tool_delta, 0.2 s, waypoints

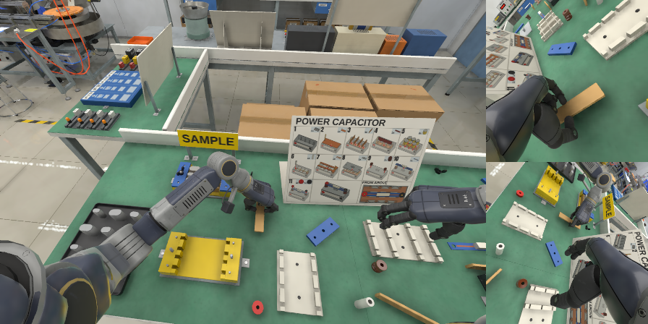R 364 436 174, 11 99 4, -93 9 36, 80, tips 15 2 125, 24 96 126, 7 96 125, -10 40 66, -22 40 59. L 56 630 312, 0 100 0, -99 0 12, 13, tips 17 -27 106, 18 -66 108, 6 -45 62, -10 -43 56, -22 -42 51. Base. Head 6 50. Camera 645, 0 77 64, 100 0 0

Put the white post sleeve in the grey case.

R518534494508492482483t500511500i500489500m500488500r500500499l500500500 L500500500500500500487t500496498i501506498m500500500r500500500l500500500 B500500500
